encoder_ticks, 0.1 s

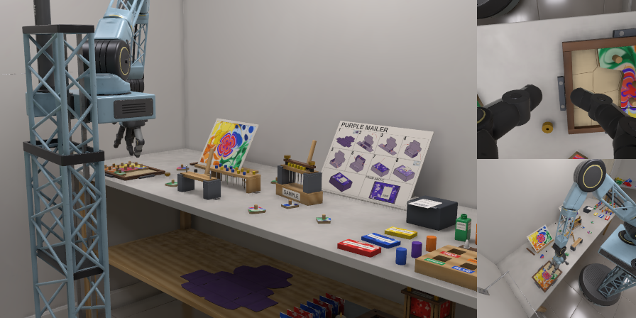R joints -42 47 13 119 -35 16 -1, 392 444 127, 1 2 -100, 6 100 2, 31, tips 0 -29 176, 30 121 161, 0 26 178, -30 120 161. Torso joints 681. Camera -823 -1824 583, 61 77 -19, 79 -62 0
1568,2581,2196,3404,1649,2235,2032,31,0,-29,176,30,121,161,0,26,178,-30,120,161,681

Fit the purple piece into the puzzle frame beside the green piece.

1616,2529,2173,3485,1670,2201,2051,32,0,-29,175,30,125,157,0,26,178,-30,124,157,681
